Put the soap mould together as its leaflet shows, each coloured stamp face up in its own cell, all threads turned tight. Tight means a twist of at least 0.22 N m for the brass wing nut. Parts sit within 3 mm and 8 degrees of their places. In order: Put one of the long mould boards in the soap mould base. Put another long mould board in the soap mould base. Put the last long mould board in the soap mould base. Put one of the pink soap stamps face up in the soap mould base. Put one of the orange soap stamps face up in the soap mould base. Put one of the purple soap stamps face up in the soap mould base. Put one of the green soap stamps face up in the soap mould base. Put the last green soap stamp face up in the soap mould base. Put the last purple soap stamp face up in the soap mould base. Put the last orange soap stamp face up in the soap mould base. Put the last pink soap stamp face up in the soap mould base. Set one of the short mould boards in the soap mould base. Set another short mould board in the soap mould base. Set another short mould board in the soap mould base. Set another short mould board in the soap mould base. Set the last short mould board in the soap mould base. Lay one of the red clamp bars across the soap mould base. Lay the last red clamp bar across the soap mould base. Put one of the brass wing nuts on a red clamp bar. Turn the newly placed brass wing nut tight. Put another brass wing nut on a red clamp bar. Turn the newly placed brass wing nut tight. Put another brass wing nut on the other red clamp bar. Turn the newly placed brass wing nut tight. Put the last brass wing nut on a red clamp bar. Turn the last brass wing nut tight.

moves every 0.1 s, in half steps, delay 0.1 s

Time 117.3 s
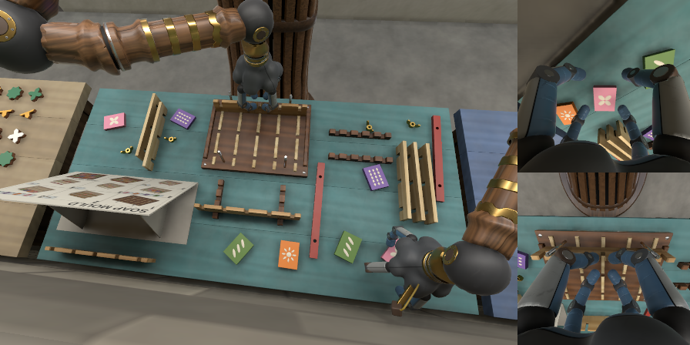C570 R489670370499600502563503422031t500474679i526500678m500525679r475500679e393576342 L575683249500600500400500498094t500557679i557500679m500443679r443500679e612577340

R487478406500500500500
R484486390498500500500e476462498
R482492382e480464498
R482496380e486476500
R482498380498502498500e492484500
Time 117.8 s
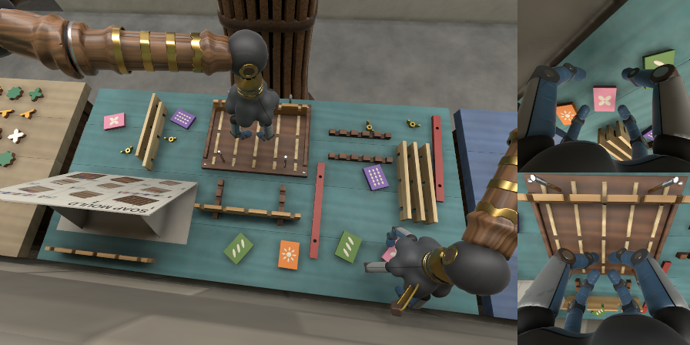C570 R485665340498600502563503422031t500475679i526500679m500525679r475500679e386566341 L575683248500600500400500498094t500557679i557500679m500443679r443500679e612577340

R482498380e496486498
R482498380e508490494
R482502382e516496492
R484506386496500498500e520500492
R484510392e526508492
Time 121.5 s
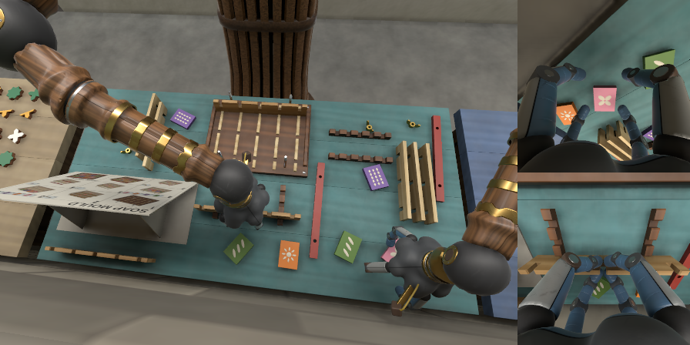C570 R478682286500600500561500421013t500484678i515498677m498516678r483502678e396571339 L575683248500600500400500498094t500557679i557500679m500443679r443500679e613577340

R498490502m504487493r512496493
R498480502i490504495r512495493
R498464502
R498446502
R498426502e496460490
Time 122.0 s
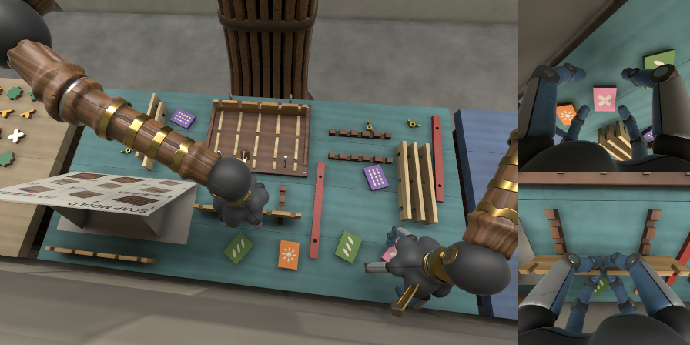C570 R478678286501600500562500422012t500484678i515498677m498516678r484502678e395570339 L575683248500600500400500498094t500557679i557500679m500443679r443500679e613577340

R498410504i490506494r512494493e492448490
R498406504e494454492
R500416502e496458494
R500440510m505487493r512493493
R500466524
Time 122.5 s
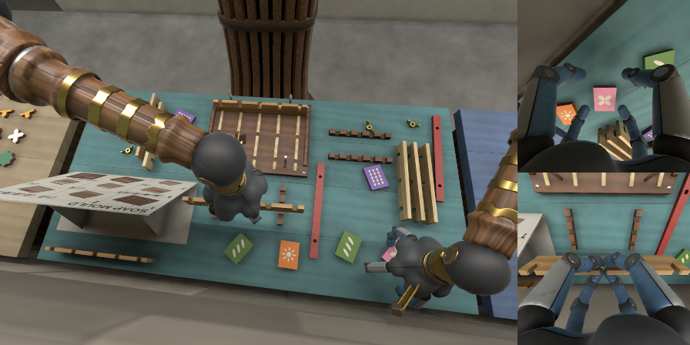C570 R478656286501600500562499422012t500484678i514498677m498516678r484502678e390556338 L575683249500600500400500498094t500557679i557500679m500443679r443500679e613577340

R503486546
R505496568i490507495r512492493
R509498588e486500506
R512498604e486498506 L498496504
R512500618t499510495i490508495m506487493r512491493e488502506
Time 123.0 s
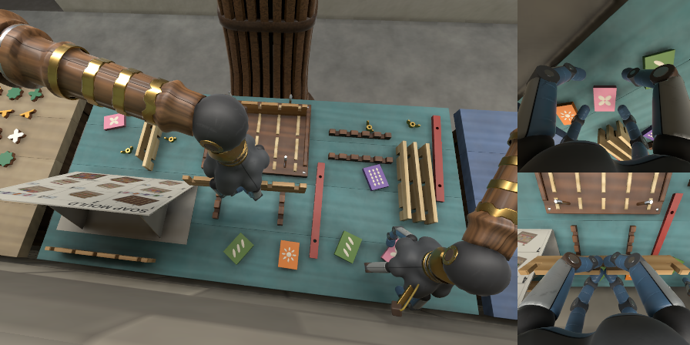C570 R479651301501600500562499422012t500484678i515498678m498516678r484502678e385554339 L575683248500600500400500498094t500557679i557500679m500443679r443500679e613577340

R512502624e490508506
R512508626e496514504
R514518626e504526502
R512536616e510540502
R509556598e516550502
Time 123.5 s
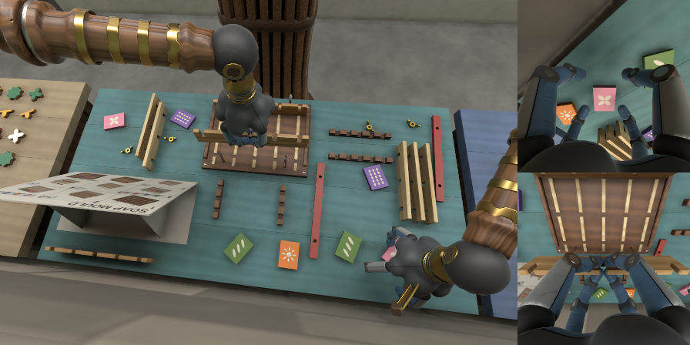C570 R483654335501600499562499422012t500484678i515498678m498516678r484502678e383556341 L575683249500600500400500498094t500557679i557500679m500443679r443500679e613577340

R505570572t499509495i490509494m507486492r512490493e516554504
R503572542e514550506
R500560520
R498540508
R498522504
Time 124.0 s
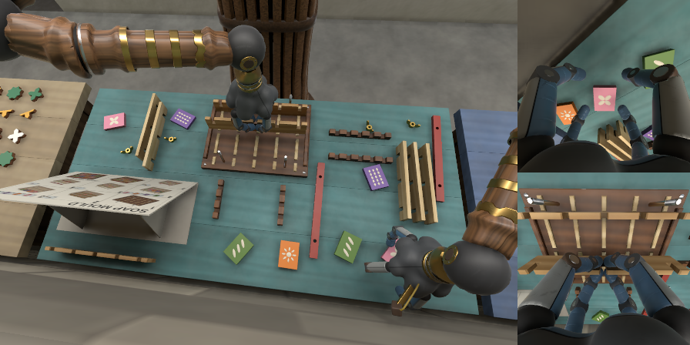C570 R485671351500600500562500422012t500484678i515498678m498516678r484502678e386570342 L575683249500600500400500498094t500557679i557500679m500443679r443500679e613577340

Rt499510494
hold
hold
hold
R500502502500502504500
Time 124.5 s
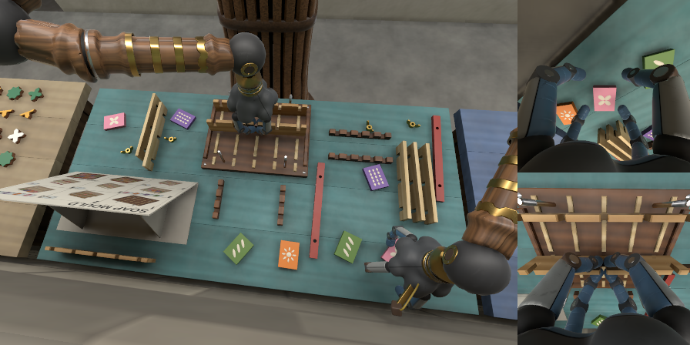C570 R485674351500600500562500422012t500484678i515498678m498516678r484502678e387572343 L575683249500600500400500498094t500557679i557500679m500443679r443500679e613577340

R502506502500502508500
R502510502500500508500t499510495m508486492
R500510502t499510494
R500508504t499510494
R502506502t499510494m508486492
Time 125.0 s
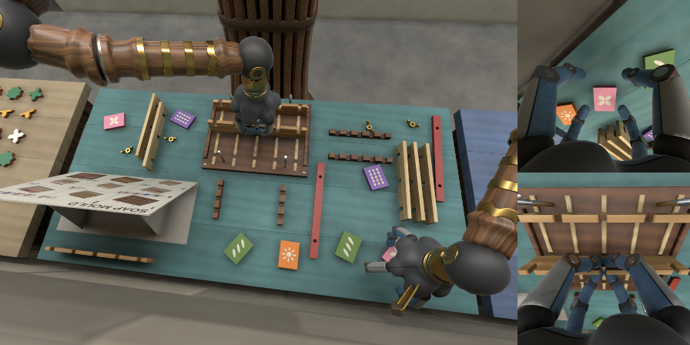C570 R486677351496600500561503421012t500484678i515498678m498516678r484502678e391573341 L575683249500600500400500498094t500557679i557500679m500443679r443500679e613577340

R500508502500500496500t499510495
R498508502t499510495m509486492
R496508504498500496500t499510494
R496506504498500494500t499510494
Rt499510494
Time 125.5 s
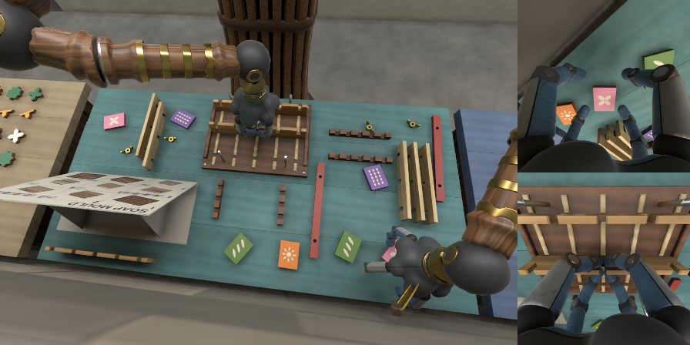C570 R486680351499600500561501421012t500484678i515498678m498516678r484502678e390575342 L575683249500600500400500498094t500557679i557500679m500443679r443500679e613577340

Rt498510494
Rt498510494
Rt498510494
Rt499508496i492504496m504490494r509493495
Rt500503499i497502499m502496499r503498499
Rt500499500i501500500m500501500r499500500
Rt500499500r499500500
Rt500498499i502501499m501502499r498499499
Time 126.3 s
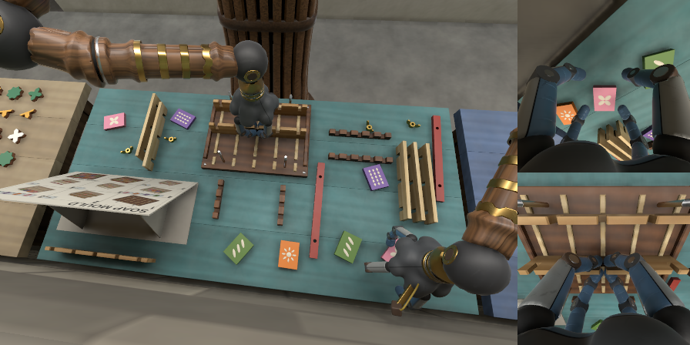C570 R486680351500600500561500421014t500483679i515498678m497517679r483503678e388575343 L575683249500600500400500498094t500557679i557500679m500443679r443500679e613577340

Rt500498500i503501500m501502500r498499500
R498496502t500494500i507501500m502507500r494499500
R498484502t500492500i510502501m502509500r492498500
R498470502t500494500i507502501m502506500r494498500e500480494
R498458500t500498500r497499501e496470492
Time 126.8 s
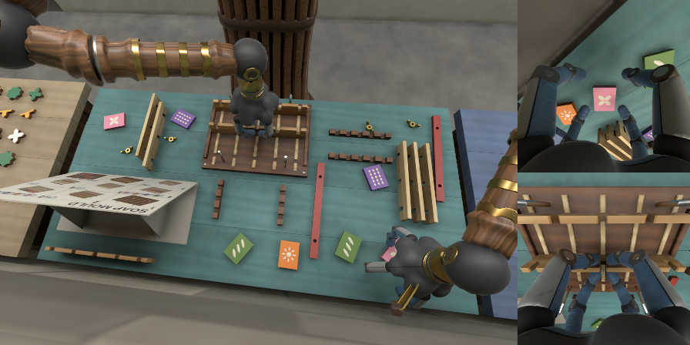C570 R486677351500600500561500421029t500475678i523499678m499524678r476501678e388574343 L575683249500600500400500498094t500557679i557500679m500443679r443500679e613577340

R496452492e494470494
R490458468500508500500e488472498
R485472444500518500500e484480502
R479488420498532500500e482492506
R475500404494544500500e482506510
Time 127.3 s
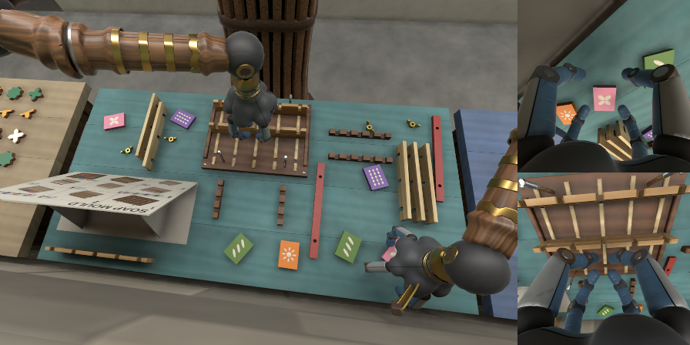C570 R484667342500600499553500415031t500474678i525500679m500525678r475500679e385567342 L575683249500600500400500498094t500557679i557500679m500443679r443500679e613577340

R475504400492552500500e486512510
R475506400492558498500e490516510
R475506402492564496500e496520508
R475506406492564496500e498524508
R475508408490564496500e504526506
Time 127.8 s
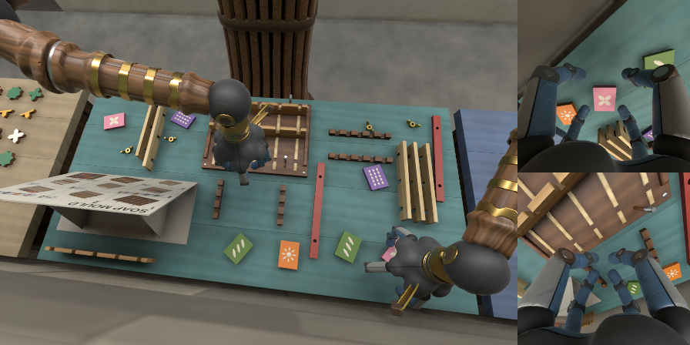C570 R477669313499600495501495400031t500474678i525500679m500525678r475500679e381570345 L575683249500600500400500498094t500557679i557500679m500443679r443500679e613577340

R477508406490564496500e508524504
R477508406490562494500e514526502
R475506402490562494500e518524500
R473506400490558494500e524522496
R471508400490552494500e526518494
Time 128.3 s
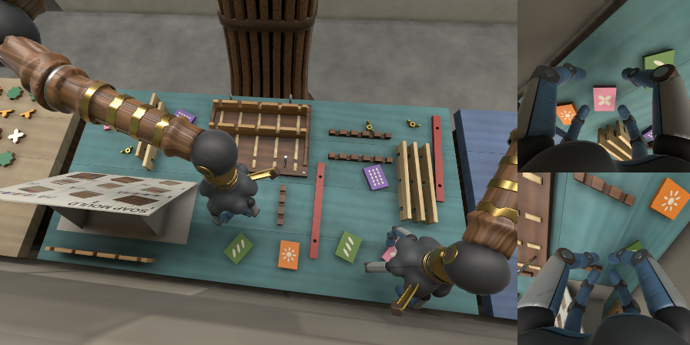C570 R470671286498599489443490418031t500474678i525500679m500525678r475500679e383576346 L575683249500600500400500498094t500557679i557500679m500443679r443500679e613577340

R463508405490542494500e524512494
R455506409492532496500e524508494
R439506417494516498500e516504494
R427506427496504498500e506500496
R413504443e492498502
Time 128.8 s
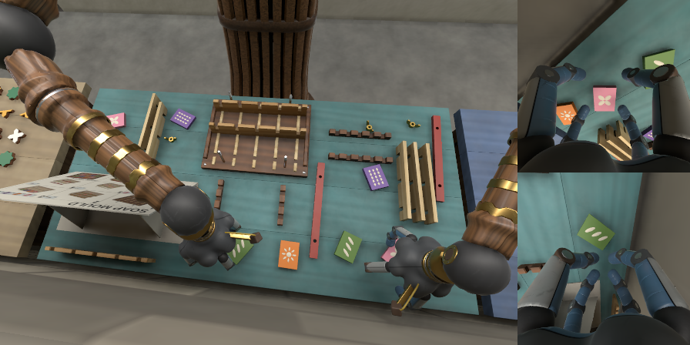C570 R457674259498599485421489439031t500474678i525500679m500525678r475500679e389578344 L575684249500600500400500498094t500557679i557500679m500443679r443500679e613577340

R401502463e476498510
R394500484e462502519
R392500498e454502523
R394500506e452502527
R394498510e452502529
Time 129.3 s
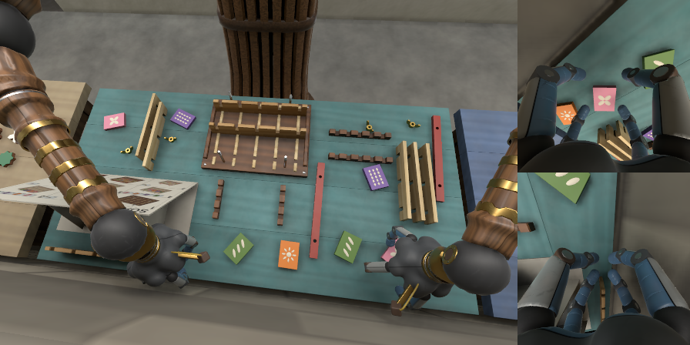C570 R429675252498599484421489439031t500474678i525500679m500525678r475501679e379577349 L575683249500600500400500498094t500557679i557500679m500443679r443500679e613577340

R392498514e452500531
R392500516e456500531
R392498516e460500529
R392498516e464500529
R392498516e468500526
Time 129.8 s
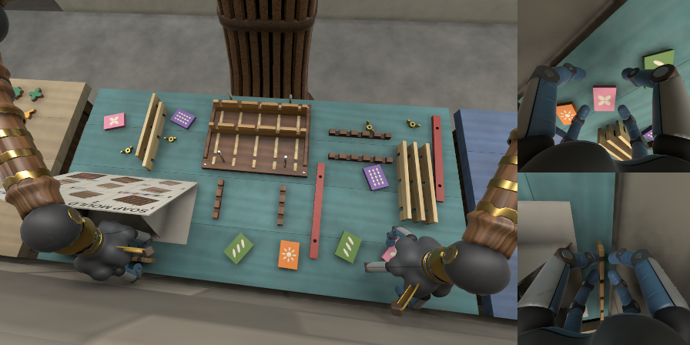C570 R399675255498599484421489439031t500474678i525500679m500525678r475501679e363577359 L575683249500600500400500498094t500557679i557500679m500443679r443500679e613577340

R396498514e472500524
R408498513e478500520
R422498511
R446498509
R468498506
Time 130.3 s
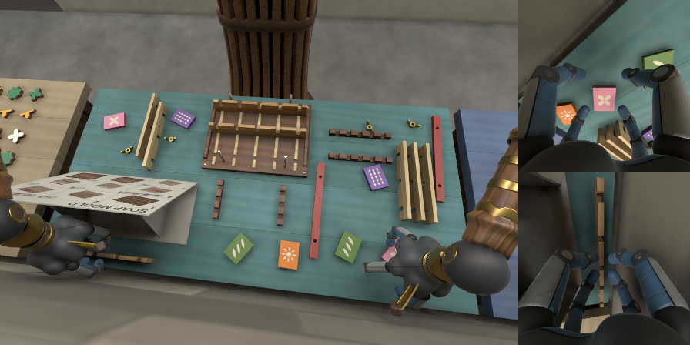C570 R374675258498599484421489439031t500474678i525500679m500525678r475501679e353576368 L574683249500600500400500498094t500557679i557500679m500443679r443500679e613577340

R486498504
hold
R500498502
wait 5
R502498502
hold
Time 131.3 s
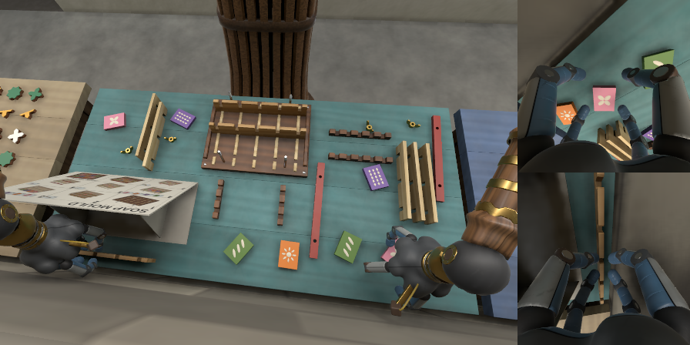C570 R371675259498599484421489439031t500474678i525500679m500525678r475501679e352576369 L574683249500600500400500498094t500557679i557500679m500443679r443500679e613577340

hold
hold
R502506504
R500518504
R500530504
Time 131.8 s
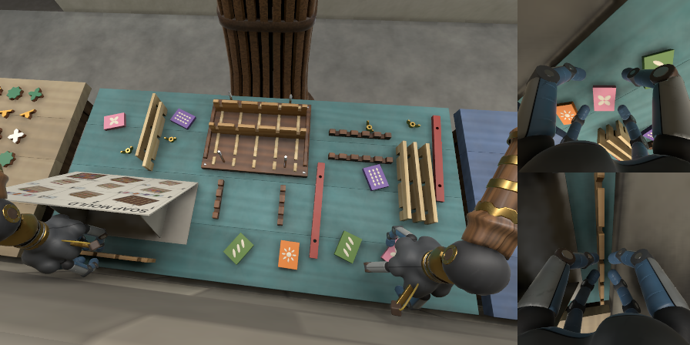C570 R371676259498599484421489439031t500474678i525500679m500525678r475501679e352577369 L574683249500600500400500498094t500557679i557500679m500443679r443500679e613577340

R502534504
R500526504e518510484
R500516502e516504484
R502506502e514508488
R500500504500502500500
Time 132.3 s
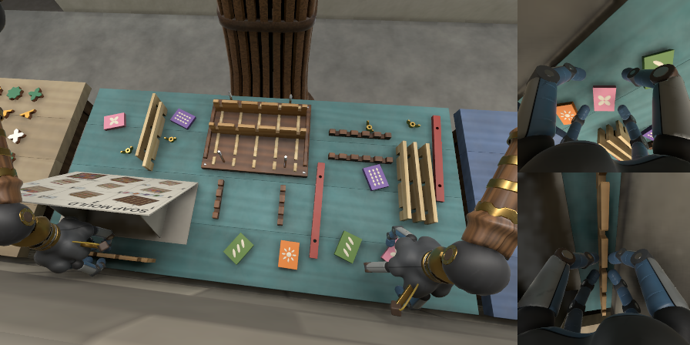C570 R371684259498599484421489439031t500474678i525500679m500525678r475501679e355580368 L574683249500600500400500498094t500557679i557500679m500443679r443500679e613577340

hold
hold
Rt500502500i498500500m500498500r503499500
Rt500504500i496500500m500496500r505499500
Rt500504500i495500500
Rt500504500i495500500m500496500r505500500
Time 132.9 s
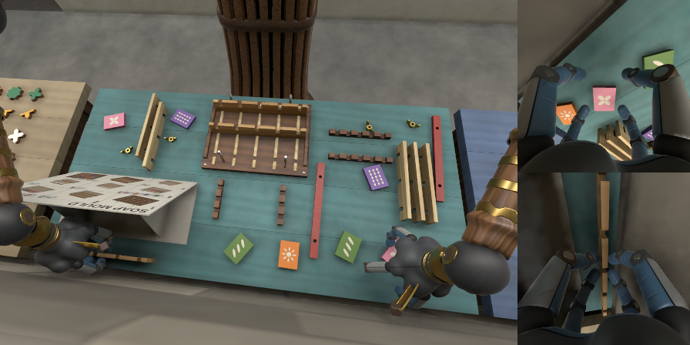C570 R371684259498599484421489440027t500477679i523500679m500523679r478500679e355580368 L574683249500600500400500498094t500557679i557500679m500443679r443500679e613577340

Rt500504500i495500500m500496500r505500500
Rt500504500i495500500m500496500r505500500
Rt500504500i499500500m500495500r503500500
Rt500502499i496500498m500497498r504501498
Rt500505497i490499494m500491495r510501494
Rt500508494i485499491m499487491r515501491
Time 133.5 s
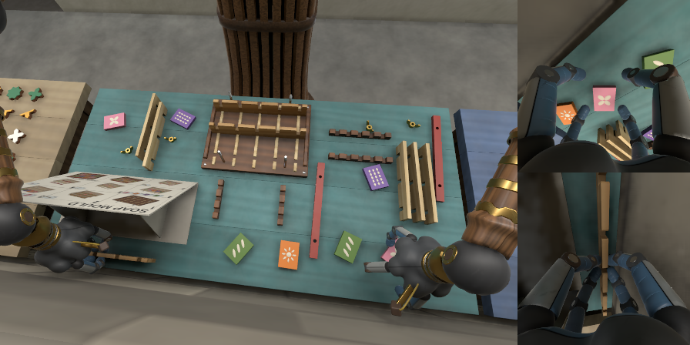C570 R371684259498599484421489440018t500481679i519501679m501519679r482499680e355580368 L574683249500600500400500498094t500557679i557500679m500443679r443500679e613577340

Rt500509495m499487493
R500498502500498500500m498489494r512502493
R500496502t500507496i489497494m497490495r511503494
R502484502i489496494r511504494
R506472504i489495494
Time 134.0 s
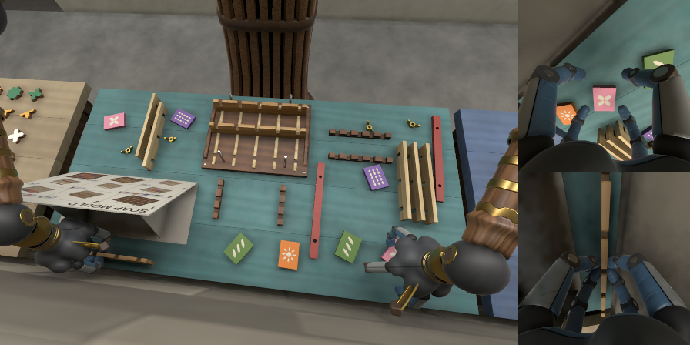C570 R371684259498599484421489439013t500483677i516502677m502516677r485498677e355580368 L574683249500600500400500498094t500557679i557500679m500443679r443500679e613577340

R520462502
R542460497
R570468493i489494494m496491495r511505494e524486468
R596482491e535490459
R612492490e547500453
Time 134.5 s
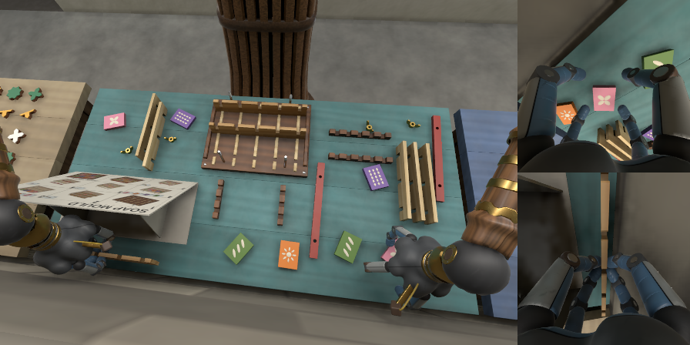C570 R380675258498599484421489439013t500483677i516502677m502516677r485498677e355577367 L574683249500600500400500498094t500557679i557500679m500443679r443500679e613577340

R618496488e555506453
R618496488i489493494m495491495r511506494e561506451
R618496488e565506451
R618494490e569506453
R618492492e573504453
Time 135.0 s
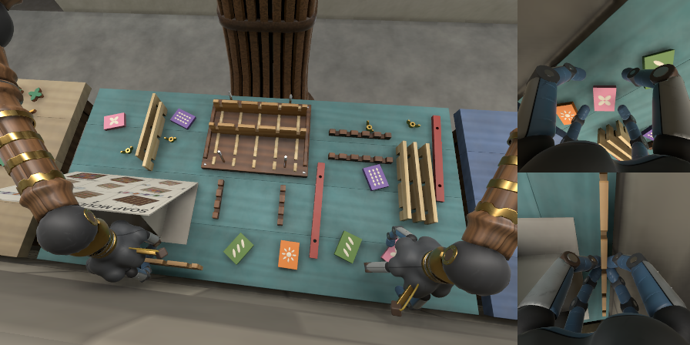C570 R413675254498599485421489439013t500483677i516501677m502516677r485498677e368577355 L575683249500600500400500498094t500557679i557500679m500443679r443500679e613577340

R618488492e575500455
R618484494t501508496i489492494m494491495e577500457
R618480498e577496459
R616478506e573496465
R610474522e564496471
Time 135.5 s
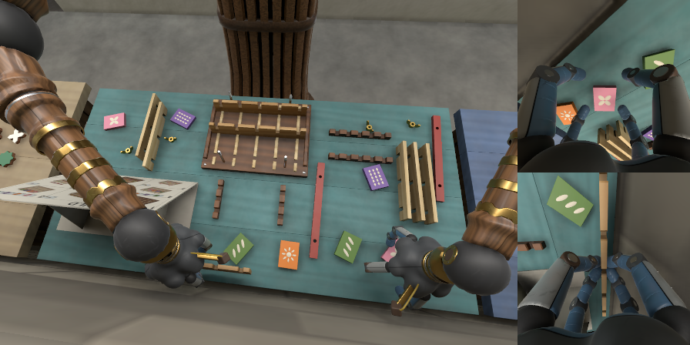C570 R446672251498599485421489439013t500483677i516501677m502516677r485498677e387576344 L575683249500600500400500498094t500557679i557500679m500443679r443500679e613577340

R605472542t501508495i489491494m493491495r511507494e546496481
R589472567e522498492
R569470587e502498498
R548470603e482500506
R532474614e474502510
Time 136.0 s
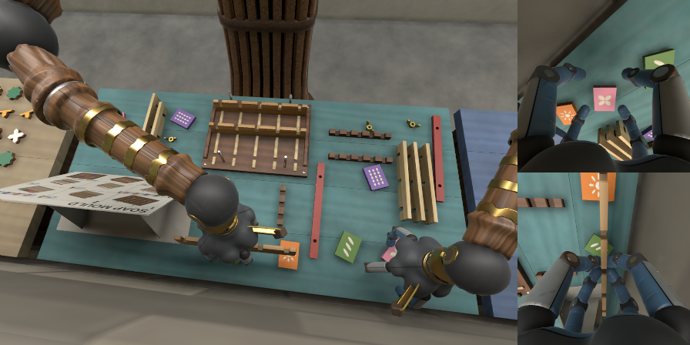C570 R473664265498599484421488439013t500483677i516501677m501516677r485498677e394574340 L575683249500600500400500498094t500557679i557500679m500443679r443500679e613577340

R520476618e468504514
R514476618t501508495m492491495r511508493e470506514
R512476620e474506514
R510476620e480506512
R510476620e484506510
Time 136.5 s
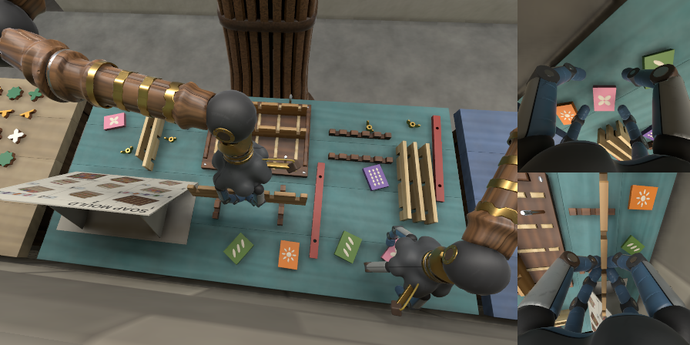C570 R480657297498599483421488439013t500483677i516501677m501516677r485498677e384574345 L575683249500600500400500498094t500557679i557500679m500443679r443500679e613577340

R510482618e490510508
R508494608t501508496m492491495r511509494e498518508
R505510590e502522508
R503532560e504526508
R499552534e504530510
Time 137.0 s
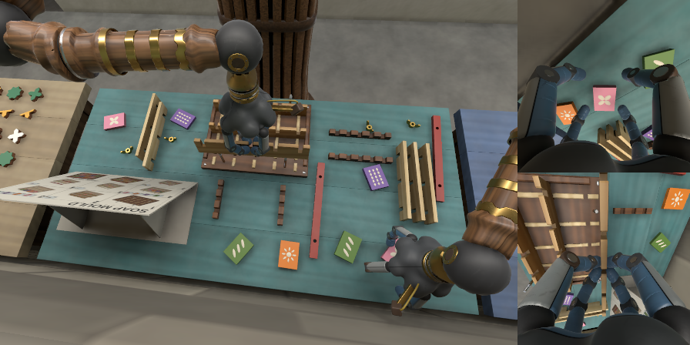C570 R483655327498599483421488439014t500483677i516501677m501516677r485498677e381578348 L575683249500600500400500498094t500557679i557500679m500443679r443500679e613577340

R496568516e504534512
R496570506e504534514
R496554502e504526512
R498532502e502514506
R498514504e502510504
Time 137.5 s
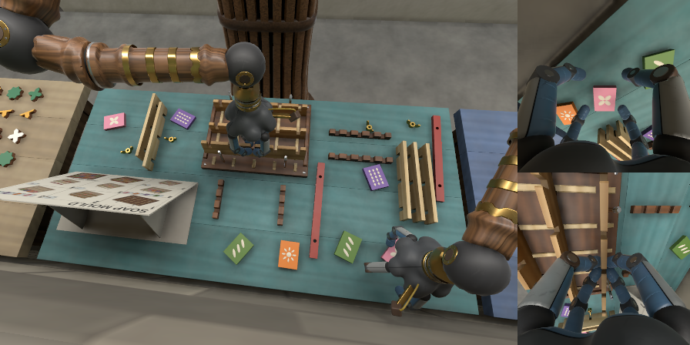C570 R483671331498599484421489439014t500483677i516501677m501516677r485498677e382586351 L575683249500600500400500498094t500557679i557500679m500443679r443500679e613577340

Rt501509495m491491495e500504502
hold
R498498502
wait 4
R498498502
hold
hold
R498498500508500500500
